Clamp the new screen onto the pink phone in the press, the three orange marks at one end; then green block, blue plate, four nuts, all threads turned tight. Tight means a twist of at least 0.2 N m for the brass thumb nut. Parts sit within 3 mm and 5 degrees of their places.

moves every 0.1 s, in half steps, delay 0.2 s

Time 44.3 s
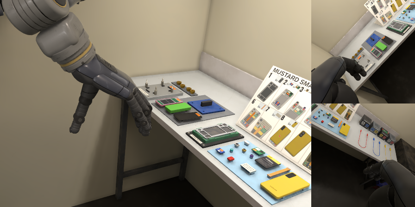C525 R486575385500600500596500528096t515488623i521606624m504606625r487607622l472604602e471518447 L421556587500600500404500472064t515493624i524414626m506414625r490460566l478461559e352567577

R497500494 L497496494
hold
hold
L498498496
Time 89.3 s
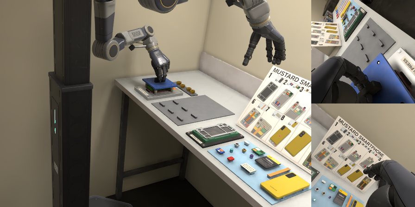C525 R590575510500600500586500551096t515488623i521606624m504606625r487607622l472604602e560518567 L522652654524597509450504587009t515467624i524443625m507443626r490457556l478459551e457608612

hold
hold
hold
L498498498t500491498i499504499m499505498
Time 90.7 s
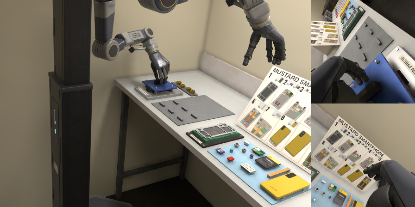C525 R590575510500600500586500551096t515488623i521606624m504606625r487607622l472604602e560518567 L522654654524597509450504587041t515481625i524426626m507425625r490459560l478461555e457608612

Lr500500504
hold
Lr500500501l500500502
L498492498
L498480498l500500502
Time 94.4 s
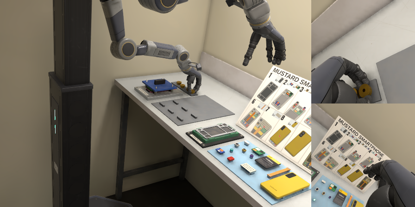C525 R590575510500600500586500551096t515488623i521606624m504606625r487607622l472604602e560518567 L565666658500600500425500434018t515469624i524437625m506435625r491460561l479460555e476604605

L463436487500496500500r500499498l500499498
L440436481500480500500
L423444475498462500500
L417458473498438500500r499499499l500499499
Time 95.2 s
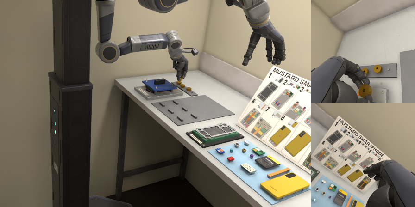C525 R590575510500600500586500551096t515488623i521606624m504606625r487607622l472604602e560518567 L545647651501600500462500407018t515469624i524437625m506435625r490459557l478459552e459608603

L492500499500406502500e597472465
L498498500500406502500e606462468
L498500498500408502500
L498510500500410500500
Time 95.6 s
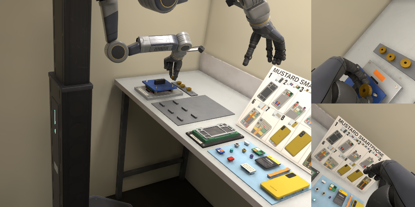C525 R590575510500600500586500551096t515488623i521606624m504606625r487607622l472604602e560518567 L538646650501600500531499405018t515469624i524437625m506435625r490458556l478458551e472605598

L498522502500414500500
L496524502500430500500
L498518500500450500500
L498508500500472500500
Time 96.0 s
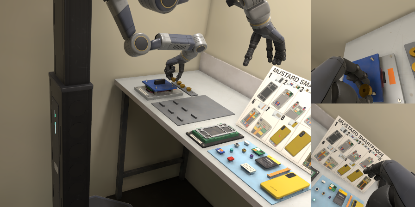C525 R590575510500600500586500551096t515488623i521606624m504606625r487607622l472604602e560518567 L539649650500600500584500447018t515469624i524437625m506435625r490458556l478458551e493595597

L496502500
hold
hold
hold
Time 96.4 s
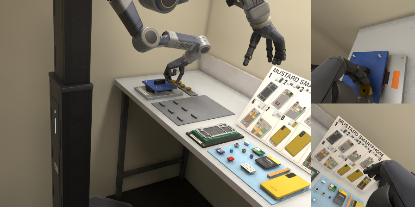C525 R590575510500600500586500551096t515488623i521606624m504606625r487607622l472604602e560518567 L539652650500600500595500469018t515469624i524437625m506435625r490458556l478458551e498591600

L498498500
L498502500t502481494i499510497m500509497r500499500
L498510500500504500500t502479492i498511496m499510496
L496514500t502478492i498512496m499511496
L496514500
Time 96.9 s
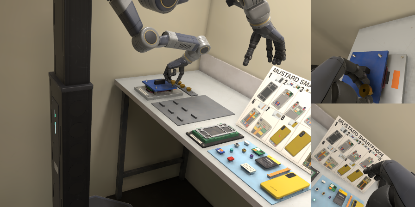C525 R590575510500600500586500551096t515488623i521606624m504606625r487607622l472604602e560518567 L539652650500600500595500468018t515469624i524437625m506435625r490458556l478458551e498591600

L496508500500512500500
L496502500500534500500
L496502498500562500500
L496502498500588500500
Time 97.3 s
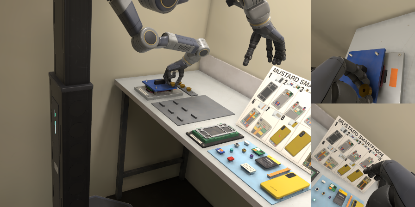C525 R590575510500600500586500551096t515488623i521606624m504606625r487607622l472604602e560518567 L539655650500600500593500463017t516469624i524437625m505436625r490457556l478458551e497592600

L496502498500602500500e396552487
L496502498500608500500
L496502500500610500500
L494502501498608500500
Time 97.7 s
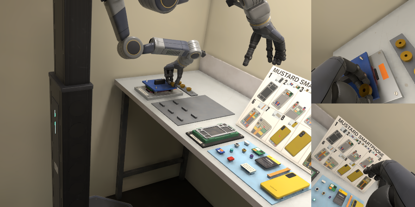C525 R590575510500600500586500551096t515488623i521606624m504606625r487607622l472604602e560518567 L538655650500600500555500417017t516469624i524437625m505437625r490457556l478458551e480601597

L494502501498608500500
L496504500500610500500t500478492
L496502500500602498500
L494502501500588498500
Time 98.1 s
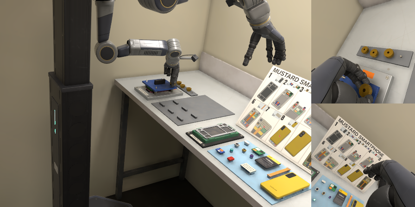C525 R590575510500600500586500551096t515488623i521606624m504606625r487607622l472604602e560518567 L538655650499600499466499406017t516469624i524437625m505437625r490457556l478458551e450609606

L496504500500580500500
L496504500500576500500
L496502502500574500500
L496504502500572500500
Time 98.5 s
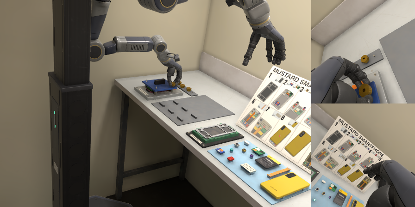C525 R590575510500600500586500551096t515488623i521606624m504606625r487607622l472604602e560518567 L538655650499600500415499447017t516469624i524437625m505437625r490457556l478458551e443608608

L496504502498574500500
L496504502498576500500
L496504502500578498500
L498504502500590500500t499478492
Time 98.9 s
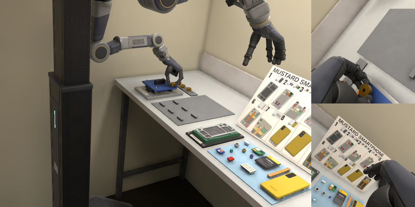C525 R590575510500600500586500551096t515488623i521606624m504606625r487607622l472604602e560518567 L538655650499600500400499500017t516469624i524437625m505437625r490457556l478458551e454608605

L498502502498602500500
L498502502498608500500
L500502502500610500500
L500500502500608500500
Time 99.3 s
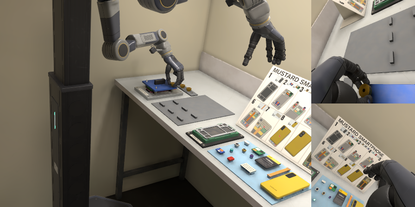C525 R590575510500600500586500551096t515488623i521606624m504606625r487607622l472604602e560518567 L538655650500600501418500557017t515469624i523437625m505437625r490457556l478458551e471606609

L500500502500608502500
L500500502500610502500
L500500502500608500500
L500500500500608500500
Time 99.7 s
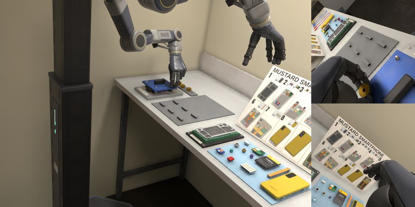C525 R590575510500600500586500551096t515488623i521606624m504606625r487607622l472604602e560518567 L538655650500600501486499599017t515469624i524437625m505437624r490457556l478458551e487598622

L500500500500606500500e544462516
L500500500500588502500
L500500500500564502500
L498500500500536500500
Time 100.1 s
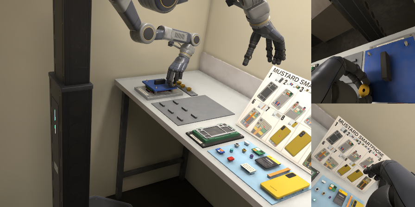C525 R590575510500600500586500551096t515488623i521606624m504606625r487607622l472604602e560518567 L538655650500600500569500573017t514469624i524437625m505436625r490457556l478458551e497589629

hold
hold
L498500498500492500500t501482494i499509497m501508497
L498500498500478500500t500493498i500504499m500503499
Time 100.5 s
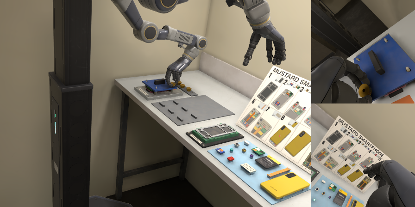C525 R590575510500600500586500551096t515488623i521606624m504606625r487607622l472604602e560518567 L538655650500600500583500555017t514469624i524437625m505436625r490457556l478458551e498588629

L498500500500448500500t500501500i500499500m500499500
L496500500500422500500t500502500i499498500m499499500
L498500498500404498500t501503500i499496500m500497500
L498498498500394500500m500498500
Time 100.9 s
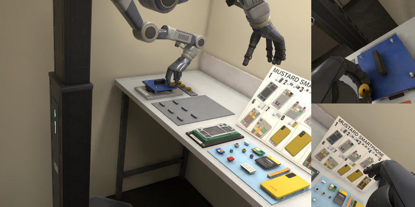C525 R590575510500600500586500551096t515488623i521606624m504606625r487607622l472604602e560518567 L538655650500600500571500571019t513470624i524437625m506435625r490457556l478458551e497589629

L496498500500390500500t501502500
L496498498500392500500
L496500498500392500500
L496500498500392500500t501501500r500501502l501502502
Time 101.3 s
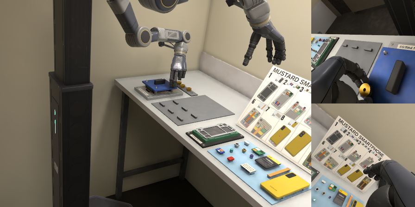C525 R590575510500600500586500551096t515488623i521606624m504606625r487607622l472604602e560518567 L538655650500600500489500599025t514473624i523433625m505432625r490457556l478458551e486598622

L496500498500392500500t501502500i500499500r500502506l501503504
L498500498500392500500m501499500r500501504l500502504
L498500498500398500500r500501503l500501503
L498500498500406500500r500500502
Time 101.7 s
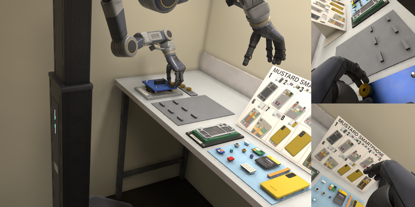C525 R590575510500600500586500551096t515488623i521606624m504606625r487607622l472604602e560518567 L538655650500600500426500567026t514474624i523433625m505432625r490458558l479460553e474605611

L500500498500414500500l500500502
L500500498502422500500r500500502
L500500496500426500500r500500502l500500502
L500498496500428498500
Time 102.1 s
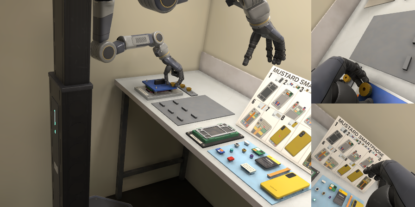C525 R590575510500600500586500551096t515488623i521606624m504606625r487607622l472604602e560518567 L537655650499600500400499501028t515475624i523432625m506431625r490459562l478460556e452608606

L500498498500428498500r500500502l501500502
L500500498500426498500
L500500498500420500500r500500502
L500498500500412500500r500501501l500500501
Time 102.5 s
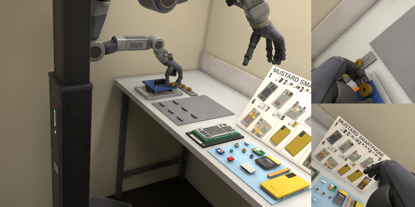C525 R590575510500600500586500551096t515488623i521606624m504606625r487607622l472604602e560518567 L538655650500600500418499442028t515475624i523432625m506431625r490459564l479461558e443608608

L500498502500404500500
L500498502500396500500
L498500500500390500500
L498500498500390502500e619476465
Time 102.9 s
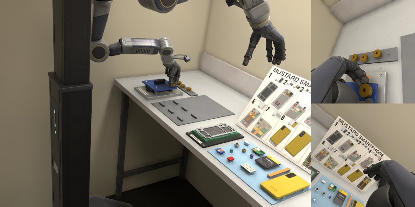C525 R590575510500600500586500551096t515488623i521606624m504606625r487607622l472604602e560518567 L538655650500600499464500407028t515475624i523432625m506431625r490460566l479461559e451608607

L498498500500390502500
L498498498498390500500
L498500500498392500500
L498500500498400500500
